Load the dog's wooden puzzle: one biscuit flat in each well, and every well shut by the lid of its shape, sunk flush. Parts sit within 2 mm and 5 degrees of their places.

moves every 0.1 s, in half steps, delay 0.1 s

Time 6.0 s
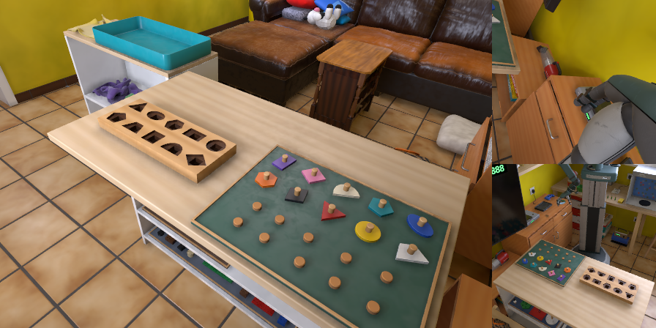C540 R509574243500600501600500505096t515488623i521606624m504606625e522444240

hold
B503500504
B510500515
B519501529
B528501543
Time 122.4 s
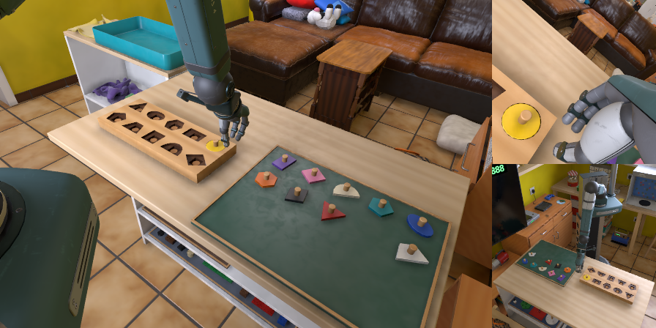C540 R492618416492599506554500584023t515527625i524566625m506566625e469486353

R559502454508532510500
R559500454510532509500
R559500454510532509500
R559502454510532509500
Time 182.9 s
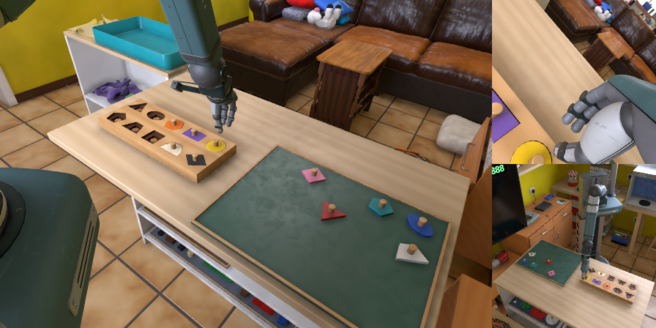C540 R488618430498600501539499592023t515528624i524566626m507566625e464491358

R598500455497516497500
R598500455498516496500
R599500452498514496500
R600500454498514496500
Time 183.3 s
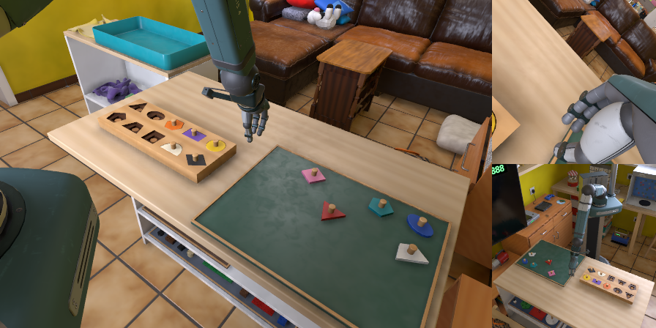C540 R506618422500600500548500587023t515528624i524566626m507566625e474491353

R598500455498514496500
R598500455498514496500
R596502456498514496500
R590512456497512497500
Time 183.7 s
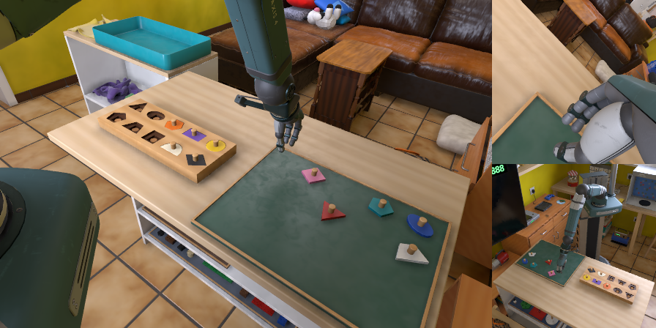C540 R530618411503600499559500581023t515528624i524566626m507566625e484493347

R578522463497510497500
R552524474
R527524487499504498500
R510516494
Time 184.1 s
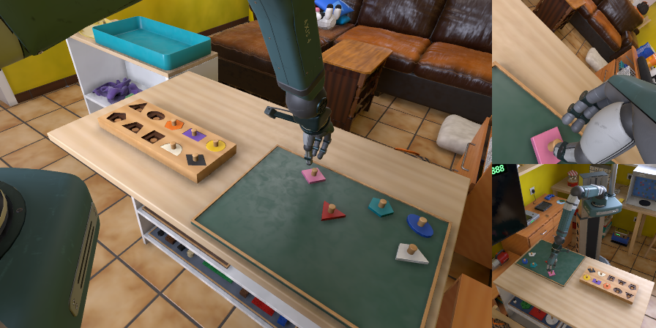C540 R545622404504600496564501577023t515528624i524566626m507566625e492498344

R503510497
hold
hold
R500500500
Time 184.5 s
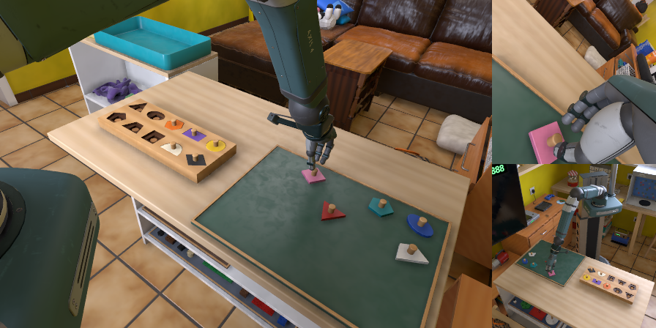C540 R547625403504600496565500576023t515528624i524566626m507566625e493501344

hold
R500502500
R500514500
R500526500
R503526501
R502520499t500506500i500494500m500495500
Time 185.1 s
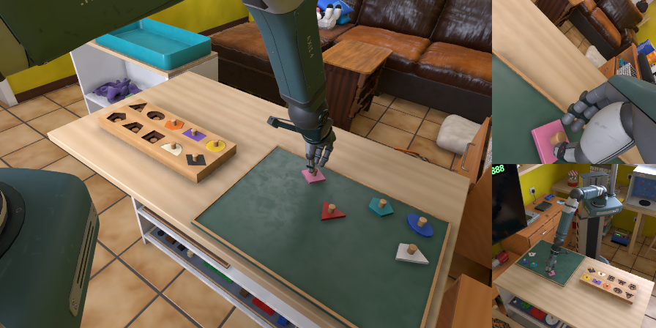C540 R547628403504600496565500576023t515528624i524566626m507566625e493503344

R499514498
R500508500i499493499m500495500
Rt500504500i499493499m500495500
Rt500504500i500494500m500495500
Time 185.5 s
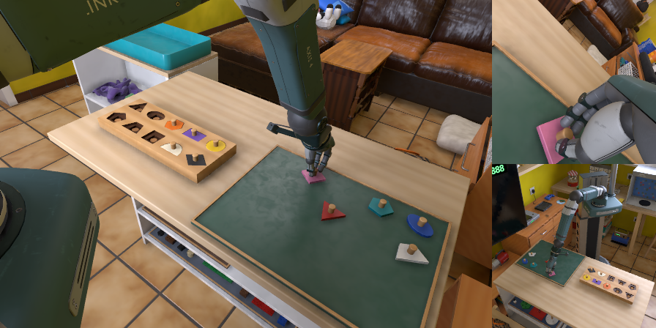C540 R547631403504600496565500576013t515533624i524560626m507561625e494506345

Rt500499500i500501500m500495500
Rt500502499i500499499m500499499
R500500500503502501500t501505499i499498499
R500500500506510504500t501506498
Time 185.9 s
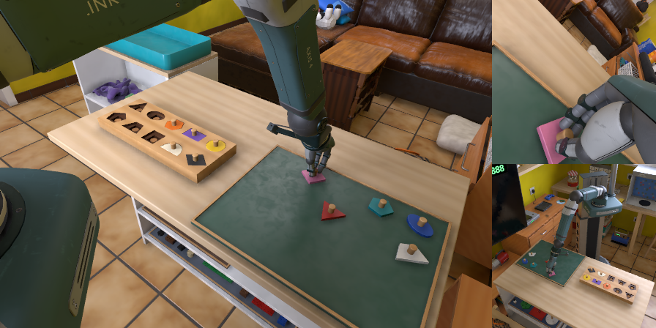C540 R547631403504600496565500576011t515532625i524558625m507558626e494506345

R502500499508520510500
R501500497512524512500t500504499m499498499
R501500497511522511500
R501500497509516507500
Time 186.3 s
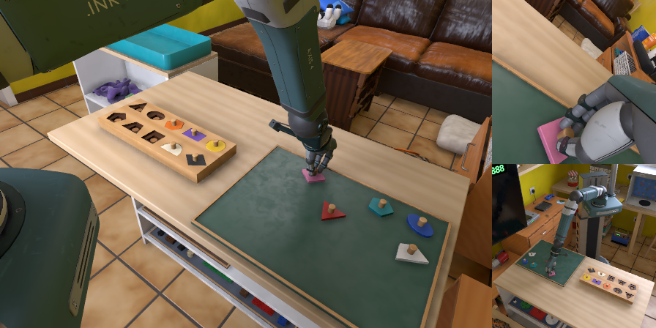C540 R547631403498600503574500568009t515534624i524558626m507559625e494506344

R501500497506510504500
R502504499
R500506500501502502500
hold
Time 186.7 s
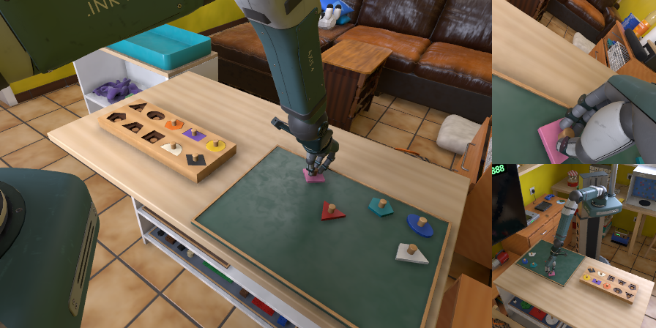C540 R547631403495600508579500561009t515534624i524558626m506558625e495506344

R500498500500500500500
R500484500
R498466501
R490444502500498500500
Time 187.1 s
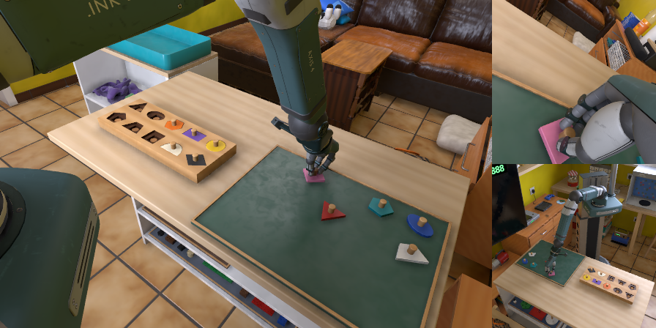C540 R547630403494600508579500561009t515534624i524558626m506558625e495505344

R479432507500496500500
R449446512500490500500
R420468520498486501500
R403486527498482501500
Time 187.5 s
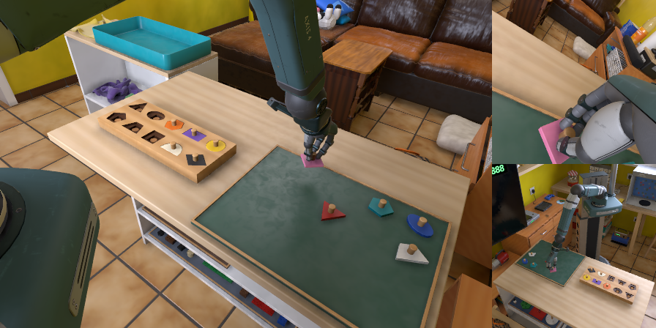C540 R542618404495600508577499564009t515534624i524558626m506558625e490494343

R399496529499480498500
R397500528499480498500i499497499m501499500
R396500530498480501500
R396500530498480501500
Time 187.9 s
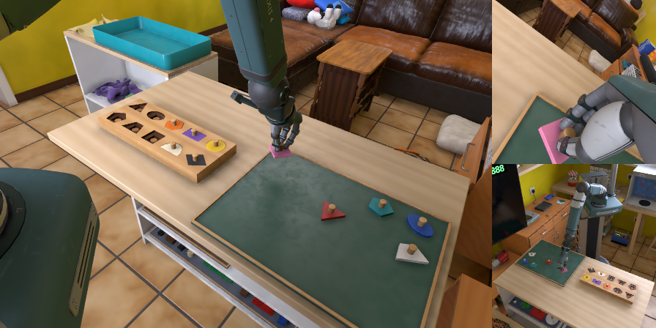C540 R524617409495600506569499573009t515534624i524558626m506558625e481488347

R397500528500480500500i500497499m500499500
R397500528500478500500
R395500528500478500500
R393500529498478501500
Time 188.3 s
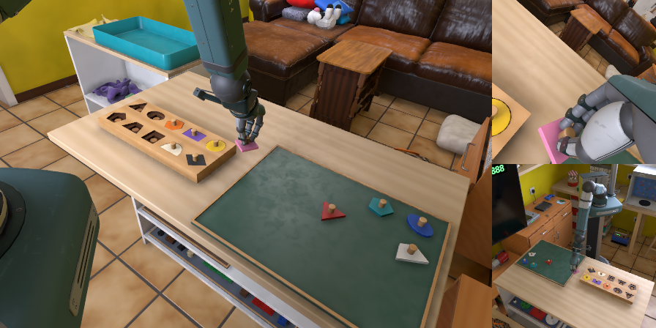C540 R499617415494600504555499583009t515534624i524557625m507559625e471486352

R395500528500478500500
R395500528500478500500
R395500528500476500500
R395500528499476498500
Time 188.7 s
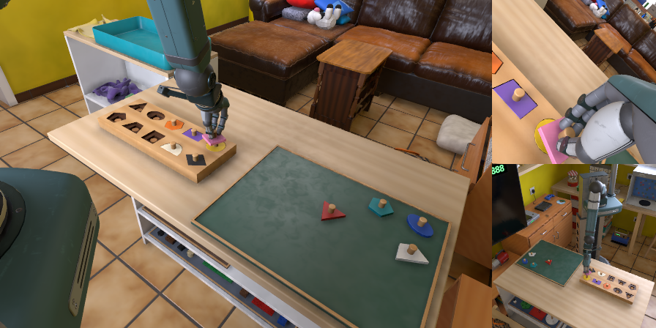C540 R477617421494600503540500591009t515534624i524557625m507559625e460485356

R394500526500478500500
R394500526500478500500
R397500528500478500500
R402504525500480500500
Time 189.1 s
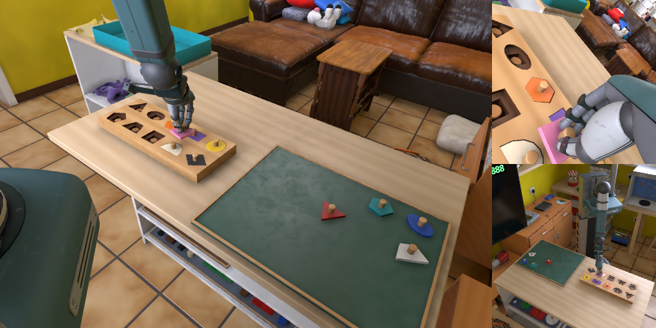C540 R455617427495600502524500597009t515534624i524557625m507559625e448485359

R411508521500482500500
R437512515500486500500
R463512509500492500500
R482512503
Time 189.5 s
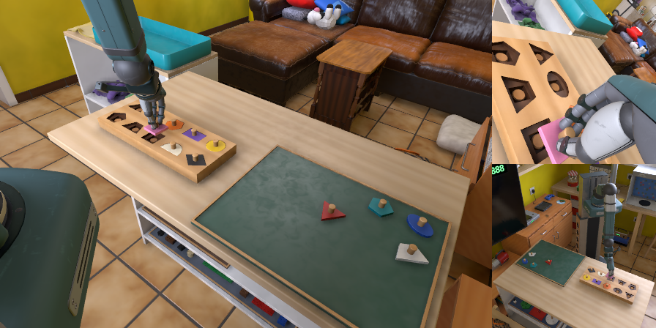C540 R438618431495600501511500599009t515534624i524557625m507559625e439488361

R492508501
hold
R500500500
hold
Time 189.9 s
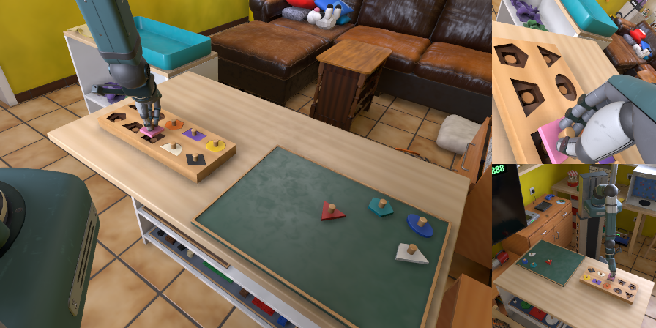C540 R436620432495600500509500600009t515534624i524557625m507559625e438489362

hold
R499510498
R499520498
R499518498
R502514499
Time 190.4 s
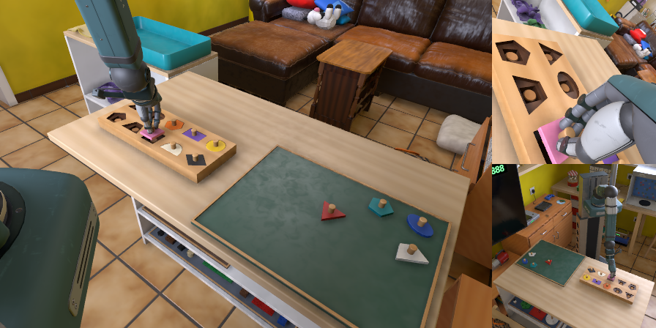C540 R436622431495600501509500600009t515534624i524557625m507559625e438491363

R502512499
R500514500
R500514500
R500514500
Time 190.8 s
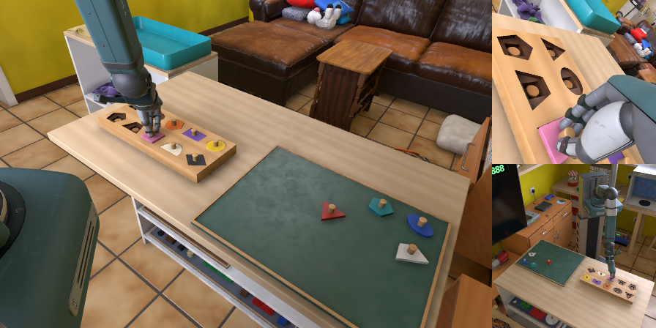C540 R436626431495600501509500600009t515534624i524557625m507559625e438493364

hold
hold
R500500500
hold
Rt501502499i499498499
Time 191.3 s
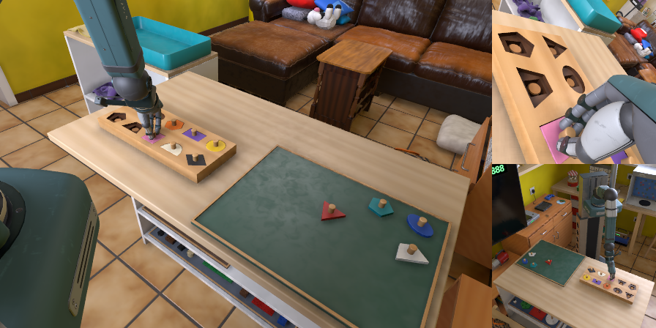C540 R436627431495600501509500600009t515534624i524557625m507559626e438495365

Rt500501500i500499500m500499500
Rt500499500i500501500m500501500
Rt500497500i500503500m500504500
Rt500495500i500506500m500506500
Rt500494500i500509500m500507500
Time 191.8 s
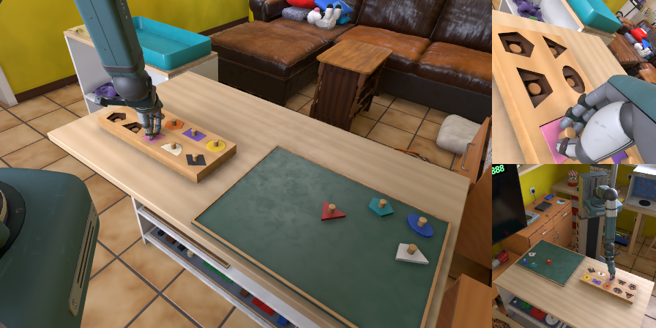C540 R436627431495600501509500600012t515533624i524558625m507560626e438495365

Rt500496500i500506500m500504500
hold
R500498500
R500480500
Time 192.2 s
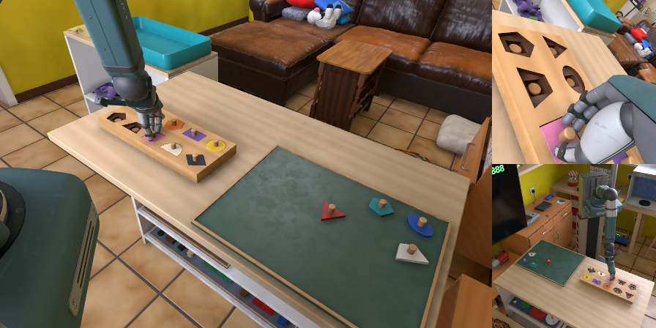C540 R436627431495600501509500600024t515528624i524566625m507566626e438495365

R504462498500502500500
R524456490500504500500
R550464479499506498500
R575480471498510496500
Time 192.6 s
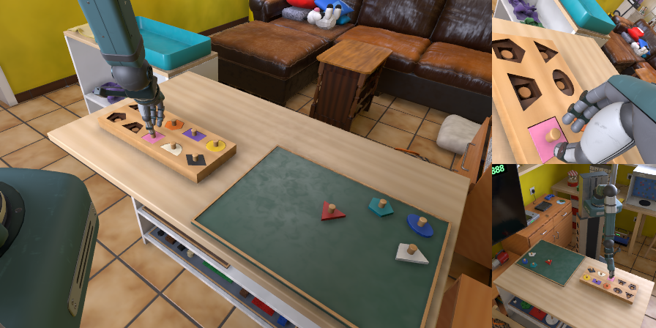C540 R439620430495600501512500599024t515528624i524566625m507566626e439489362

R591494464500512494500
R598500459500512494500
R600500459498514494500
R602500460498514494500
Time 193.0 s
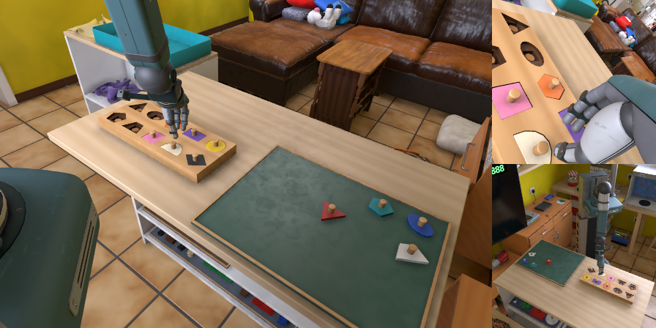C540 R458618422499600501520500598024t515528624i524566625m507566626e448485359

R602500460498514494500
R602500460498514494500
R602500458498514494500
R602500458498516494500
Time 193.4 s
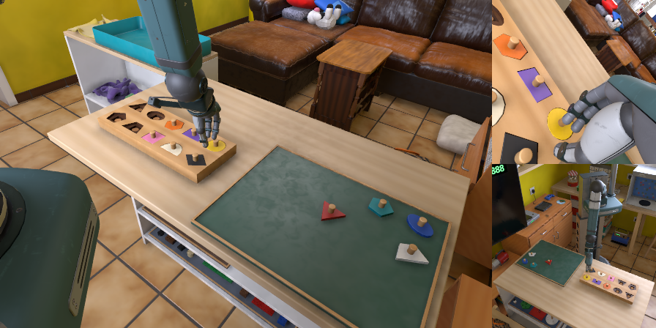C540 R479618414503600499531500595024t515528624i524566625m507566626e460484355

R602500460498516494500
R604500459498514494500
R602500458498514494500
R602500458498514494500
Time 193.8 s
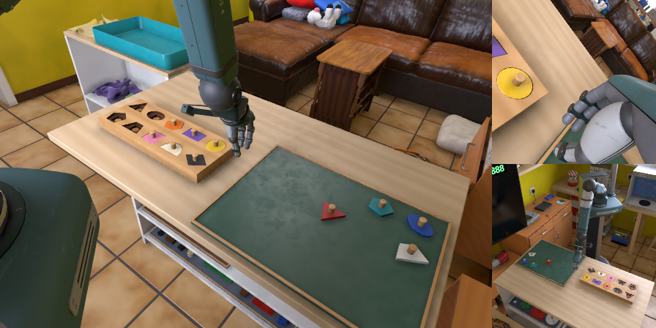C540 R501618405506600497541500591024t515528624i524566625m507566626e471484350

R602500458498514494500
R603500457498514494500
R602500458498514494500
R602500458498512494500
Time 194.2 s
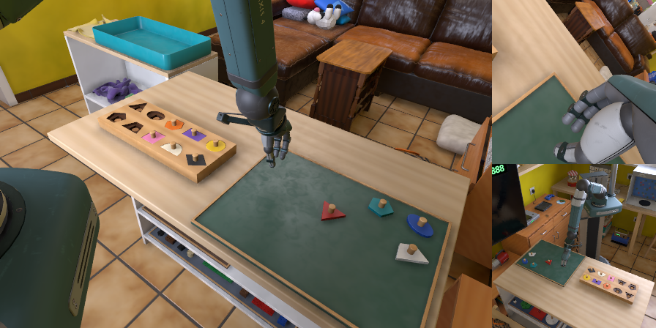C540 R522618396509599494551500586024t515528624i524566625m507566626e481485344

R601500456496512495500
R602498458496512495500
R602498458498512494500
R599500457498510494500
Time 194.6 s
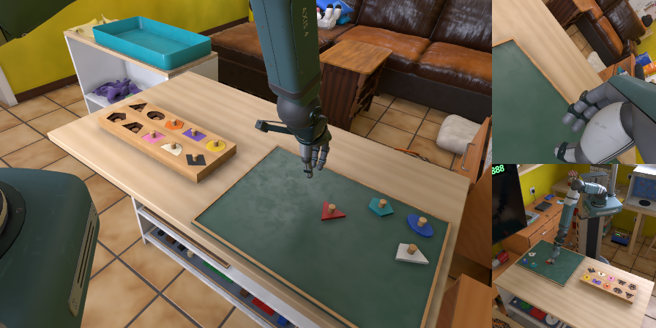C540 R544618388512599491559500581024t515528624i524566625m507566626e491488338

R600500459498510494500
R602500458496510495500
R600500459496508495500
R599500457496508495500
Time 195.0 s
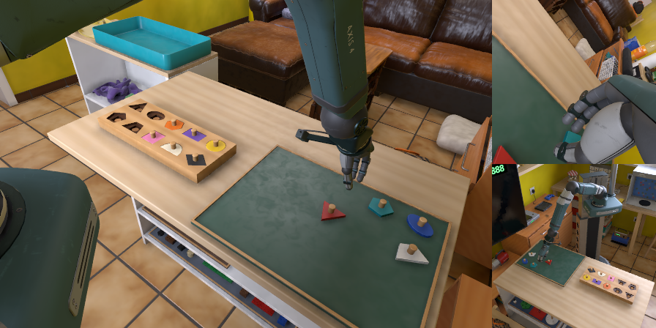C540 R563618380514598488564500577024t515528624i524566625m507566626e499494332

R599500457498508494500
R600500459498508494500
R596502460496506495500
R588510461496506495500
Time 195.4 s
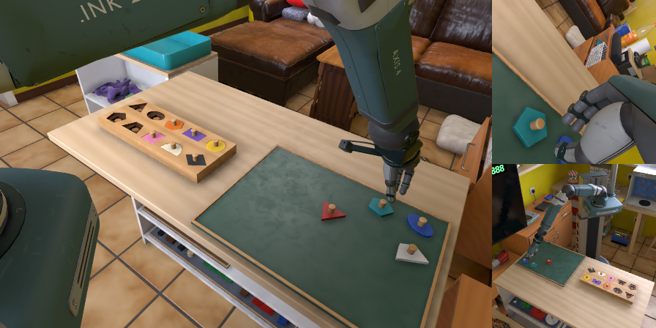C540 R587618370516597484569500572024t515528624i524566625m507566626e507502326

R577520466498506494500
R554526478
R526526489
R509518496
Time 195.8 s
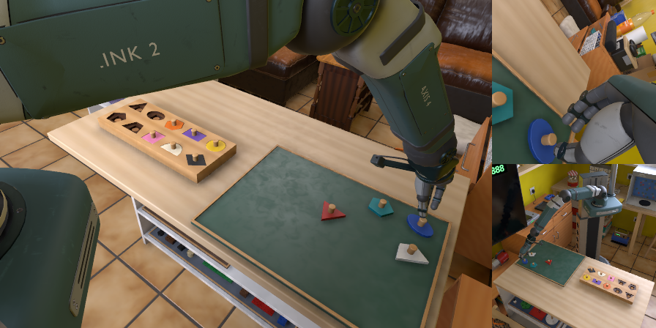C540 R601623364518597481571500570024t515528624i524566625m507566626e512514322

R501508497
R499504498
hold
hold
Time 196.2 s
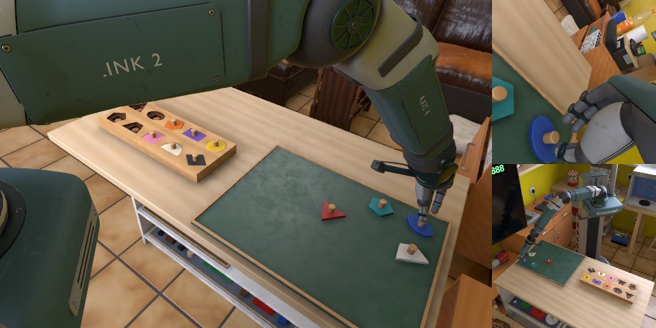C540 R602625364519596481571500570024t515528624i524566625m507566626e512517322

hold
R502512499500500500500
R502524499
R502526499
R500522500t501506500i500495500m500494500
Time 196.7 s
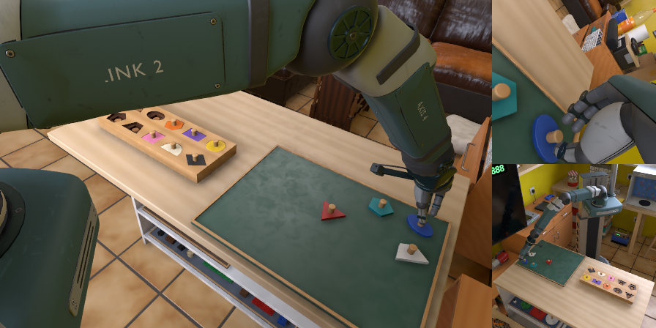C540 R602627364518596481571500570024t515528624i524566625m507566626e513519322

R500512500
R498508501i500495500m500494500
Rt500504500i500495500m500494500
Rt500504500i500495500m500494500
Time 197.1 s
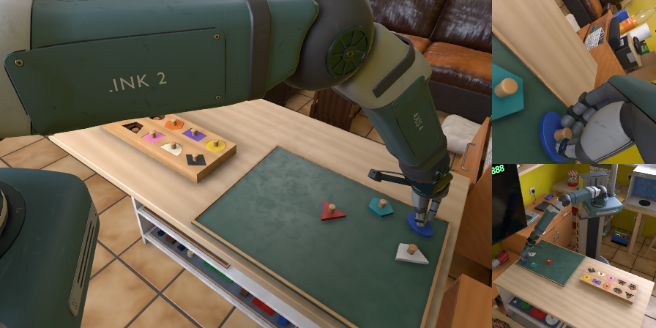C540 R602631364518596481571500570013t515533624i524561625m507561626e513522322

Rt500499500i500494500m500499499
Rt500502499i499499499m500498498
R500500500501502502500
R502500499507510506500m500498500
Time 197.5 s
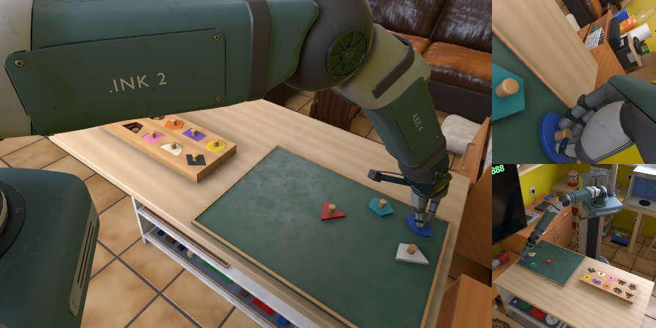C540 R602631364519596481571500570011t515532625i524557626m507558625e513522322

R504498498513520510500
R503498497515526511500
R503500497516528513500
R503500497516528513500
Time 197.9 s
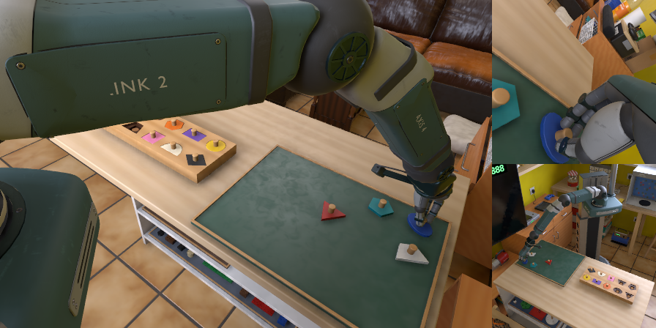C540 R602631364511599487580499560010t515533624i524559625m507557626e513523321

R503500497517528510500
R500500496519528509500
R500500496518530508500
R501500497520530507500
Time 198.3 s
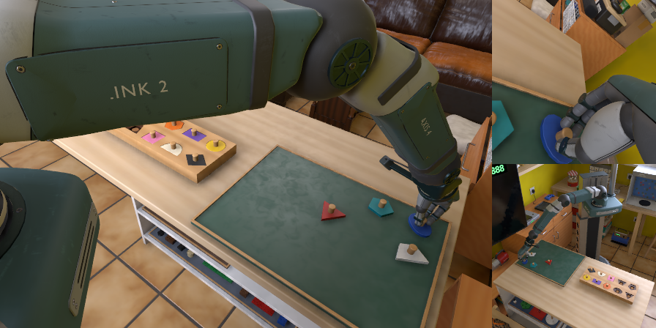C540 R602631363501600499591500542010t515533624i524559625m507557626e514524320

R501500497520528507500
R500500496518526506500
R500500496517524504500
R501500497513516501500
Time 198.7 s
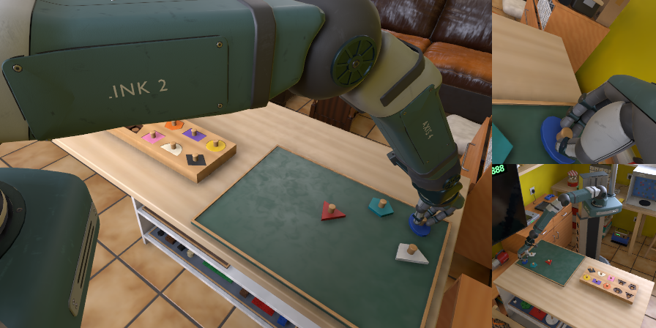C540 R602631363497599514598500522010t515533624i524559625m507557626e514523319

R499500498509510501500
R499500498
hold
R500500500500500500500
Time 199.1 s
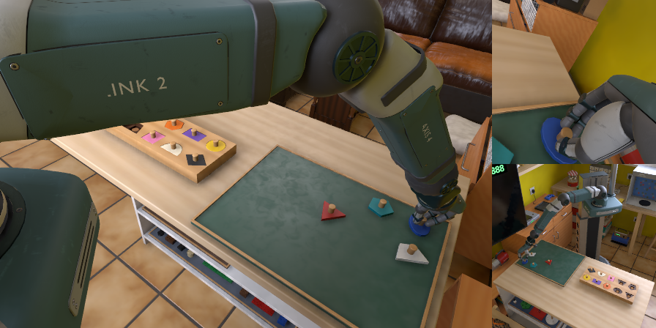C540 R602631363498598521599500513010t515533624i524559625m507557626e514522319

hold
R500498500t500504499i500498500
R500486500t500506499
R498470501
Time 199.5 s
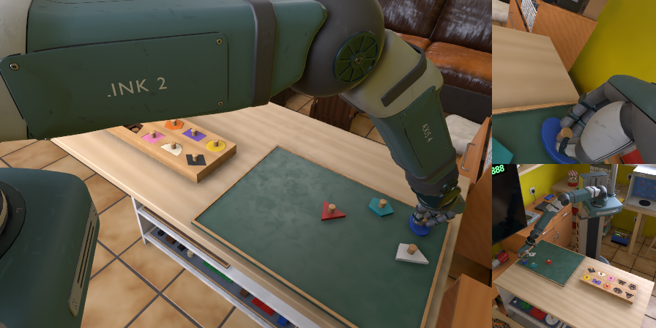C540 R602631363498598521599500513010t515533624i524559625m507557626e514522319

R490446506500498500500i500497499
R476432514500496500500m499498499
R448446530498490501500
R420472546498486501500
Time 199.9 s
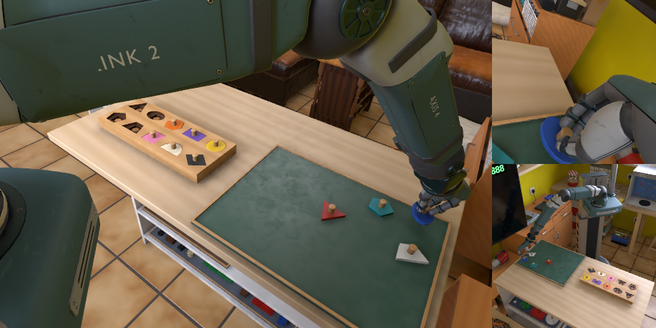C540 R600620365498598521599499514009t515534624i524559626m507557626e513511319

R406488554498484501500
R402496556498482501500
R403500558498482501500
R403502558498482501500
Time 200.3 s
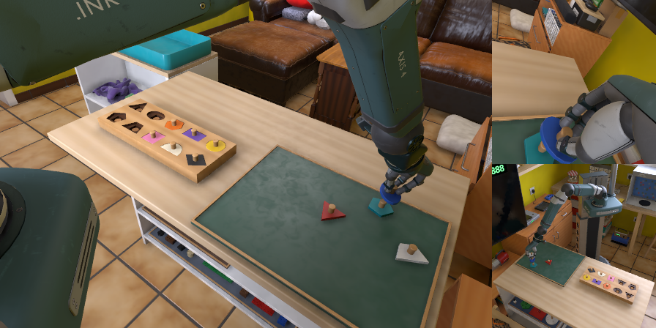C540 R581616375496598520597499525008t515535624i525559626m506557625e506499325

R401500558498480501500
R402500560498480501500t501504499i499497499
R402500560498480501500t501503499
R401500558498480501500
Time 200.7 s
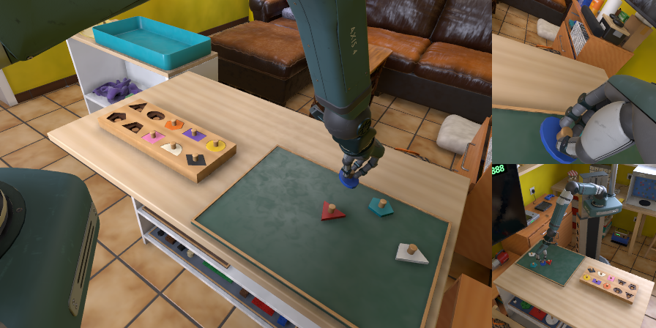C540 R561617387493598518592499539008t515535624i525559626m506557625e499494333

R401500558498480501500
R401500558500478500500
R399500559500478500500
R399500559498478501500
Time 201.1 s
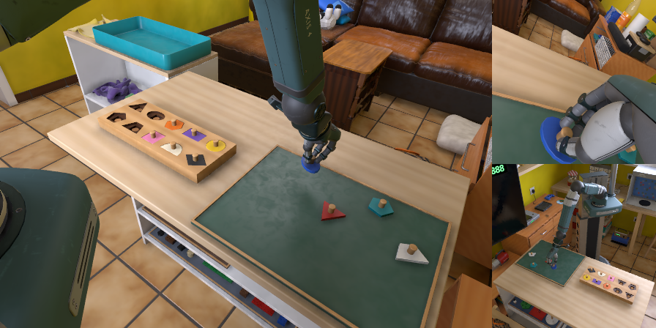C540 R540617398491598515585500553009t515534624i524559625m506556625e490490340

R401500558498476501500
R401500558500476500500
R399500559500478500500
R401500558500478500500
